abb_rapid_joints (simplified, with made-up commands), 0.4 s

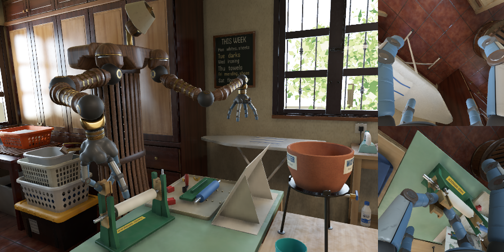R joints 77 82 -94 58 93 -89 -102, 580 -791 245, -7 16 -98, 14 98 15, 23, tips 0 -21 177, 116 0 177, 0 21 176, -115 0 177. L joints -14 66 75 100 -67 -108 13, 607 564 299, 0 0 -100, 4 -100 0, 195, tips 0 110 179, 110 0 179, 0 -110 179, -110 0 179. Torso joints 521. Base. Camera 1314 -1426 596, -50 85 -17, 86 51 -4
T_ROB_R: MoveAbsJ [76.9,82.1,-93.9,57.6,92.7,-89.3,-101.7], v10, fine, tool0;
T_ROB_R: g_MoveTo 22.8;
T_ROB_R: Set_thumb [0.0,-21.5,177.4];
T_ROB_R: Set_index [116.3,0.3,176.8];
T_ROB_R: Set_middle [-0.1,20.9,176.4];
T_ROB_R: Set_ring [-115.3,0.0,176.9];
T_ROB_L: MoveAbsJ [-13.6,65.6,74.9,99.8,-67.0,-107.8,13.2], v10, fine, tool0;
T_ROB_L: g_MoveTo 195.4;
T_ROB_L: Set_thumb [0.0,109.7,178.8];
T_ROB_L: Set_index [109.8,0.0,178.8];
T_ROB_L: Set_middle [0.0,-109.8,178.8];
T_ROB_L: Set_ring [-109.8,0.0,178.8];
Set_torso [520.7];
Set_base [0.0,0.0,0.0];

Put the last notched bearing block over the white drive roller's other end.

T_ROB_R: MoveAbsJ [76.9,81.4,-94.2,57.9,91.3,-88.2,-101.4], v40, fine, tool0;
T_ROB_R: g_MoveTo 8.2;
T_ROB_R: Set_thumb [0.0,-9.1,170.7];
T_ROB_R: Set_index [116.2,0.3,176.9];
T_ROB_R: Set_middle [-0.1,5.5,168.2];
T_ROB_R: Set_ring [-115.1,0.0,177.0];
Set_base [-0.2,0.2,0.0];
